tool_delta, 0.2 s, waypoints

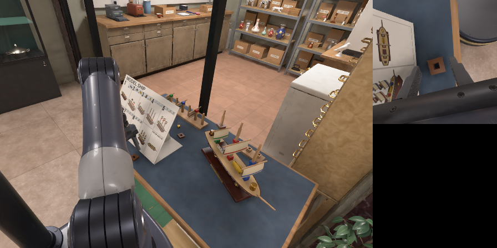R -198 701 652, 35 91 -23, -55 0 -84, 54. Base. Camera 1506, 5 62 78, 100 -8 0

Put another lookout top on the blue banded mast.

R494501509499499501500 B500500500
